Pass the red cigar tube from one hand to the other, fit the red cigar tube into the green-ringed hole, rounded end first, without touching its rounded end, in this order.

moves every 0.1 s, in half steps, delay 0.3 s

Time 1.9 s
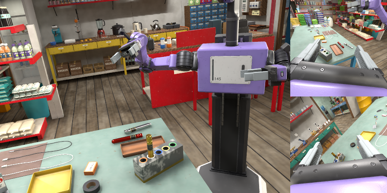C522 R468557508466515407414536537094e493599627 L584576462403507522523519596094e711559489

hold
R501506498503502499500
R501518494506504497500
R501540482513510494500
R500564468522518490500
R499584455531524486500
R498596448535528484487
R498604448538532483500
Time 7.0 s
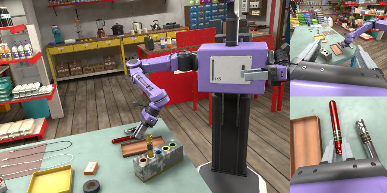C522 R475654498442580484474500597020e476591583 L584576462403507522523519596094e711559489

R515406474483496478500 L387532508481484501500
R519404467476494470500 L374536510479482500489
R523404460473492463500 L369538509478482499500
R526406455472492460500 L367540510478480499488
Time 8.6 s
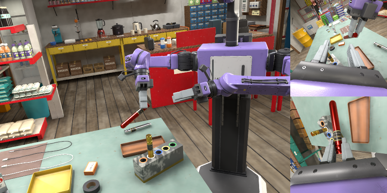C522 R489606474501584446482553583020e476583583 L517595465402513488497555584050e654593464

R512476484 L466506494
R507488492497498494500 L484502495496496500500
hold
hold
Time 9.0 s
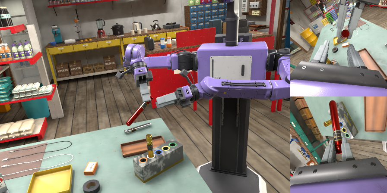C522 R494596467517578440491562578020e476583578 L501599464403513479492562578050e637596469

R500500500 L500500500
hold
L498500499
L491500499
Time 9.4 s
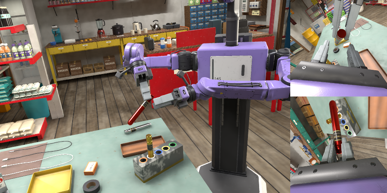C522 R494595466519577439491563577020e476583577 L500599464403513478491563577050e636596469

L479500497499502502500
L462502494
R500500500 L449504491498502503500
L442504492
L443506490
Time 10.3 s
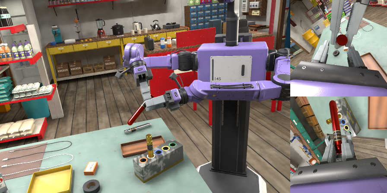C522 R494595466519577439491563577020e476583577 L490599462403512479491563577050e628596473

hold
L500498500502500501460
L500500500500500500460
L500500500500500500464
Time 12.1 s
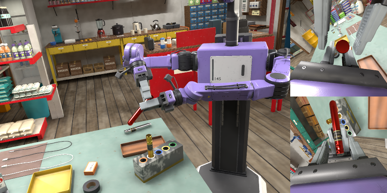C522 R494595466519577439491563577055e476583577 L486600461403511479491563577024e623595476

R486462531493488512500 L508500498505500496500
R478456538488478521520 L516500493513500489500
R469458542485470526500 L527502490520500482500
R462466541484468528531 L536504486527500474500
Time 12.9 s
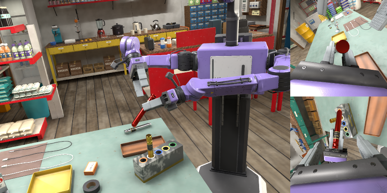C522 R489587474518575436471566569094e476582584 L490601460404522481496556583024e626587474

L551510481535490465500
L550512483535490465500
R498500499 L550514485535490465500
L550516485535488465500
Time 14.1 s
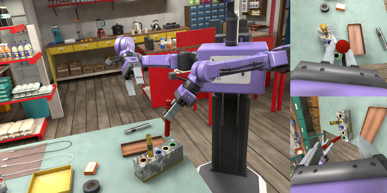C522 R483587477518573434457566562094e476582589 L512609452436577493496506600024e629567475

hold
hold
L502502501
hold
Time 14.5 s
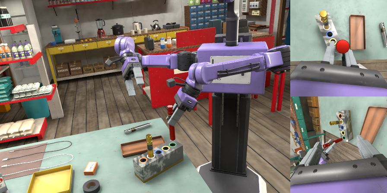C522 R483587477518573434457566562094e476582589 L514614451444583496492500600024e625568477

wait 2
L500502500499500502500
L500506500
L497514501500500504500
L497522501500500504500
L497532501500500504500
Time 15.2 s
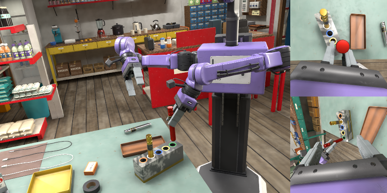C522 R483587477518573434457566562094e476582589 L514614451444583495492500600024e625568477

L498538499
L500544500
L500546500
L500546500
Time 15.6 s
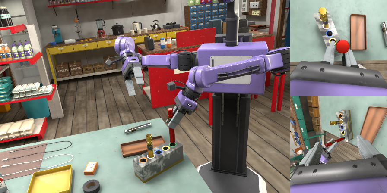C522 R483587477518573434457566562094e476582589 L513618451443582495492500600024e626570476

L501544498
L500544500
L502544501
L502540501
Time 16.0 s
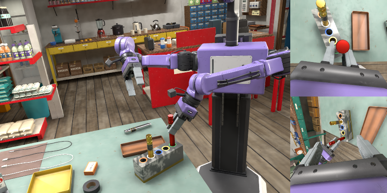C522 R483587477518573434457566562094e476582589 L513625451442582495492500600024e626574475

L502534501
L500524500
L500516500
hold
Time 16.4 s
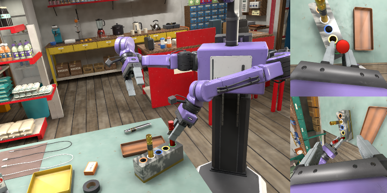C522 R483587477518573434457566562094e476582589 L513631451442581495492500600024e626577475

hold
hold
hold
L498500499500500500500
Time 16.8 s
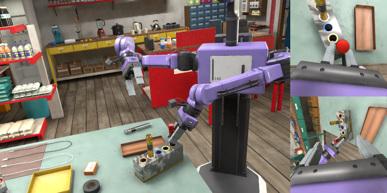C522 R483587477518573434457566562094e476582589 L513633451442581495492500600024e626577475

hold
hold
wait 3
L501502498500500500510
hold
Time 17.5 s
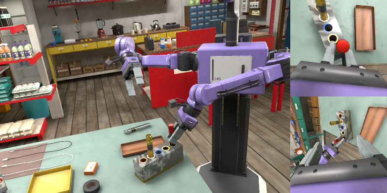C522 R483587477518573434457566562094e476582589 L513633451442581495492500600024e626577475

hold
hold
L503496502
L510490503
L521476503
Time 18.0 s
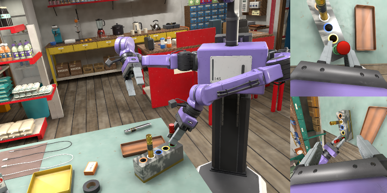C522 R483587477518573434457566562094e476582589 L513634451442581495492500600034e626578474

L533456503
L542434504500500500530
L549420503
L548416505500500500540
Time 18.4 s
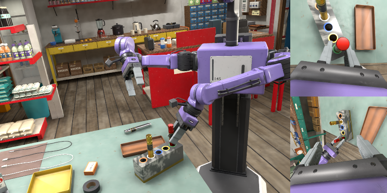C522 R483587477518573434457566562094e476582589 L514633451442581495491500600034e627577474

L544420505500500500530
L535430504
L524448503
L515466502
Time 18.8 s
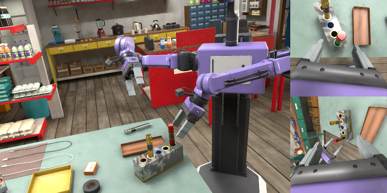C522 R483587477518573434457566562094e476582589 L522621452442581495491500600093e637568471

hold
hold
hold
hold
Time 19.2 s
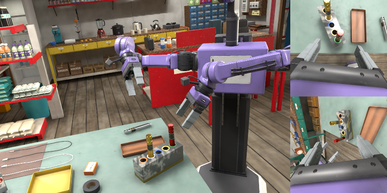C522 R483587477518573434457566562094e476582589 L525613452442581494491500600094e640564471

hold
hold
hold
hold
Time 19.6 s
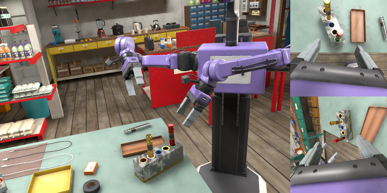C522 R483587477518573434457566562094e476582589 L526612452442581495491500600094e640564471

hold
hold
hold
hold
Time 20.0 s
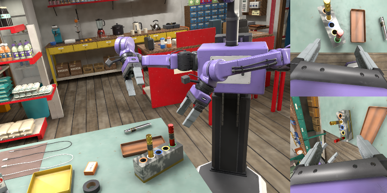C522 R483587477518573434457566562094e476582589 L526612452442581495491500600094e640564471

hold
hold
hold
hold
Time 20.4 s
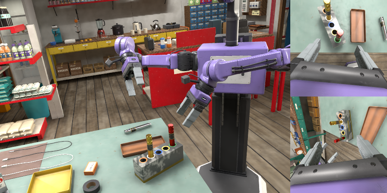C522 R483587477518573434457566562094e476582589 L526612452442581495491500600094e640564471

done
